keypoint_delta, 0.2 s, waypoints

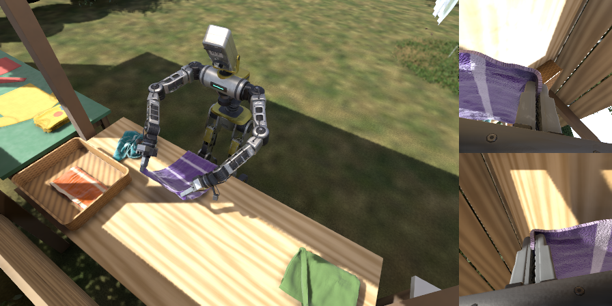R -389 965 710, -19 62 -76, 34 77 54, 3. L -164 965 570, -82 52 -24, -33 -77 -54, 3. Base. Camera 1936, 4 75 66, 100 -6 0

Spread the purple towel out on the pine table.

R499505495495489493497497497 L500503499498492494501500498 B500500500
